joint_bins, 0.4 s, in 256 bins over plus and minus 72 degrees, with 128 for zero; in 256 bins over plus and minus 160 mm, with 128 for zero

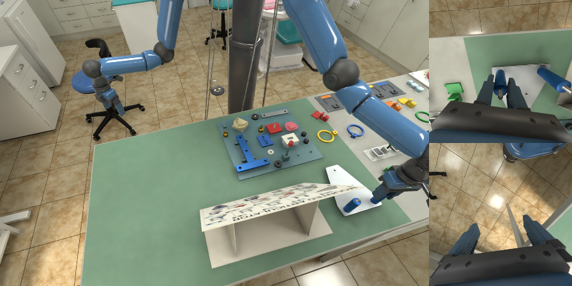R joints 24 15 88 0 -103 -24, 492 -397 66, 0 0 -100, 0 100 0, 94. L joints 66 46 38 0 -84 148, 325 760 72, 0 0 -100, 55 -83 0, 30. Torso joints 770. Base. Camera 870 462 761, -51 -36 -79, -53 85 -4

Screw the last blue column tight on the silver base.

128 128 128 128 128 128 255 128 128 128 128 128 152 57 128 128 128 128
